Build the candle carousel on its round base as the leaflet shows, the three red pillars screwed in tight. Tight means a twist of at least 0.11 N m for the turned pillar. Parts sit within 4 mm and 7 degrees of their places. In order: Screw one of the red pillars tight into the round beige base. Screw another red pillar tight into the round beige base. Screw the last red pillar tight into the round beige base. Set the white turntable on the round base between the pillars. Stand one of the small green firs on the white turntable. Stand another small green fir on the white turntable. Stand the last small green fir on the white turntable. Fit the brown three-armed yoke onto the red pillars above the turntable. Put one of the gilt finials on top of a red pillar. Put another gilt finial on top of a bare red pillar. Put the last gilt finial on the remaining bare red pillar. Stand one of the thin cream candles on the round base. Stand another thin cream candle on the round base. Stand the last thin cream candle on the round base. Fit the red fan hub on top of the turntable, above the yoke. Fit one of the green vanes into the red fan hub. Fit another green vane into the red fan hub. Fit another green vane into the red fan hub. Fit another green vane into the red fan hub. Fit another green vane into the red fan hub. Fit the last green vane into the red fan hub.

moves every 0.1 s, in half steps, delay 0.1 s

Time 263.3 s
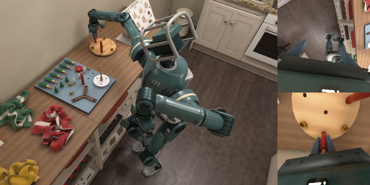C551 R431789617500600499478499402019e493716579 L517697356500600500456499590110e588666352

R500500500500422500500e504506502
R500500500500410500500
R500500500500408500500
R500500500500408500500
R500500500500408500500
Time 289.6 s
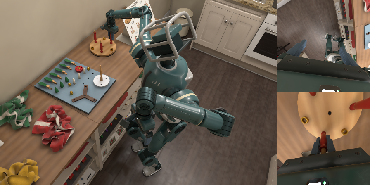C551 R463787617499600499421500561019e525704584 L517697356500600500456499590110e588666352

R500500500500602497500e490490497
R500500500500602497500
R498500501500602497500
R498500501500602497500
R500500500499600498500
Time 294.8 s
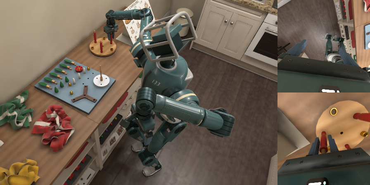C551 R463787617499600501426500432029e528708584 L517697356500600500456499590110e588666352

hold
R500500500500544500471
R500500500500586500500e497496500
R498500501500600500500
R498500501500600503500
R500500500501602502500
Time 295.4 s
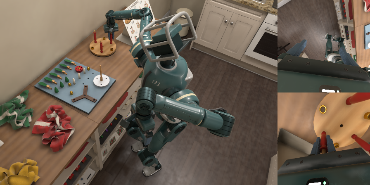C551 R463788617500600500403500478019e527707584 L517697356500600500456499590110e588666352

R500500500500602500500
R501500502501602502500e496490498
R501500502501602502500
R501500502501602502500
R500500500501600502500
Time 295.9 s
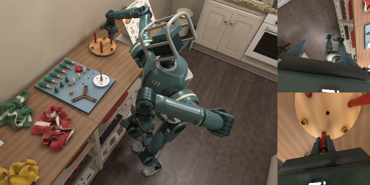C551 R463788617500600500427499568019e525704583 L517697356500600500456499590110e588666352

R500500500501600502500e495488496
R500500500501602502500
R500498500501602502500
R500498500501602502500
R500498500501602502500e492486496
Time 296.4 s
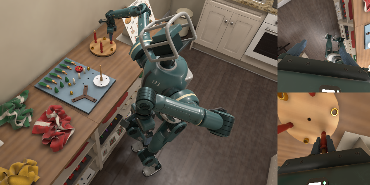C551 R463788617500600500515500599019e522699582 L517697356500600500456499590110e588667352

R500498500501600502500
R500498500501600502500
R498498501503602500500
R497498500503602500500e487482492
R499498498503594500500
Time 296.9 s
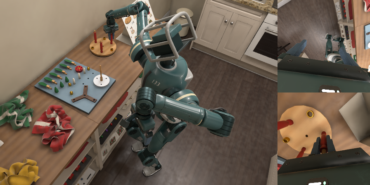C551 R463788617500600500590500544019e518695581 L517697356500600500456499590110e588666352

R499498498501558502500
hold
hold
R500498500503500500500
hold
hold
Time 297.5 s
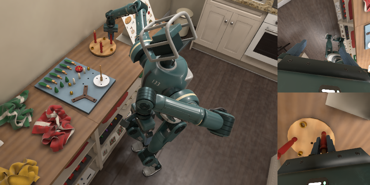C551 R463788617500600500600500500019e516693580 L517697356500600500456499590110e588666352

R500498500503456500510
R500498500501414502500
R501500502500400500500
R501502502502398499500e519520509
R500502500500398500500
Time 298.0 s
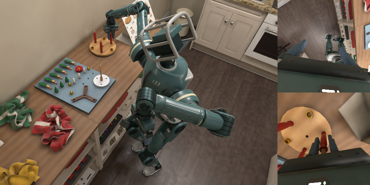C551 R463788617499600500582500558029e518695581 L517697356500600500456499590110e588666352

R500500500500400500500
R500500500500400500500
R500500500500398500500
R500500500500398500500e518520504
R500500500500398500500
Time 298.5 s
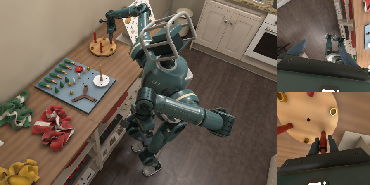C551 R463788617499600500498500600029e522700582 L517697356500600500456499590110e588666352

R500500500498398501500
R500500500498400501500
R502502499500400500500
R502502499500398500500
R500500500500398500500e508518504
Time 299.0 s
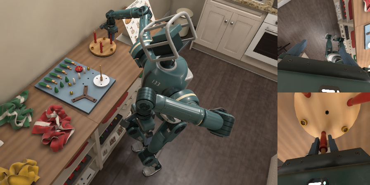C551 R463788617499600499416500555029e525704583 L517697356500600500456499590110e588666352

R500500500500398500500
R500500500500398500500
R500500500500398500500
R500500500500400500500e504514502
R500500500500406500500
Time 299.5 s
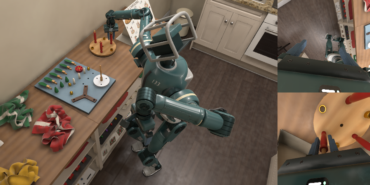C551 R463788617500600499408500462029e527708584 L517697356500600500456499590110e588666352

R500500500500442500500
R500500500500480500500
hold
hold
R499500498500544500471
